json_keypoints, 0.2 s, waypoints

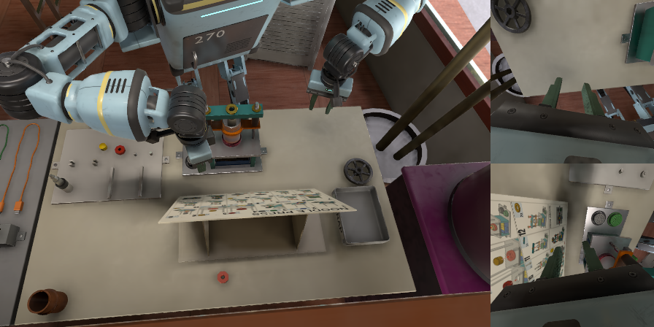R 450 -217 193, 0 0 -100, -100 3 0, 39. L 399 183 143, 0 0 -100, -64 -77 0, 39. Base. Camera 796 -271 866, -39 21 -90, 41 91 4
{"right": {"points": [449.8, -217.1, 313.2, 479.4, -218.2, 193.3, 420.5, -216.4, 193.2]}, "left": {"points": [398.8, 183.4, 263.3, 380.5, 160.5, 143.3, 418.1, 205.7, 143.3]}, "base": [0.0, 0.0, 0.000]}

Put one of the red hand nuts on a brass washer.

{"right": {"points": [450.2, -216.5, 313.2, 479.9, -217.6, 193.2, 421.0, -215.8, 193.1]}, "left": {"points": [398.6, 183.2, 263.8, 380.7, 160.3, 143.8, 418.3, 205.5, 143.9]}, "base": [1.4, -47.5, 0.139]}
